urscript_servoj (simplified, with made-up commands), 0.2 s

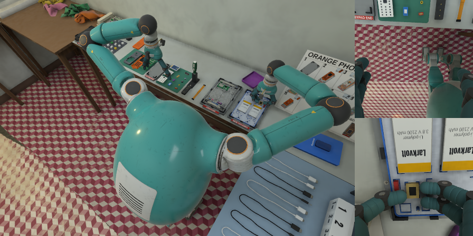R joints 123 67 -95 99 101 -77 -35, 539 -192 10, 0 -1 -100, -1 100 -1, 17, tips 0 -18 130, 12 16 131, -12 16 131. L joints 129 108 -57 139 -46 104 -22, 277 279 199, 0 0 -100, 0 -100 0, 126, tips 0 75 145, 12 -74 147, -12 -74 147. Torso joints 364. Base. Camera -213 -258 827, 42 38 -82, 59 -80 -6
right: servoj([2.1436, 1.1672, -1.6507, 1.7254, 1.7698, -1.3418, -0.6047])
right: rq_move(220)
right: set_thumb([0.000, -0.018, 0.130])
right: set_index([0.012, 0.016, 0.131])
right: set_middle([-0.012, 0.016, 0.131])
left: servoj([2.2563, 1.8902, -0.9886, 2.4296, -0.8057, 1.8129, -0.3821])
left: rq_move(0)
left: set_thumb([0.000, 0.075, 0.145])
left: set_index([0.012, -0.074, 0.147])
left: set_middle([-0.012, -0.074, 0.147])
set_torso([0.364])
set_base([0.000, 0.000, 0.0000])

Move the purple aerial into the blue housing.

right: servoj([2.1509, 1.1708, -1.6439, 1.7247, 1.7765, -1.3533, -0.6070])
right: rq_move(221)
set_base([0.000, 0.000, 0.0001])
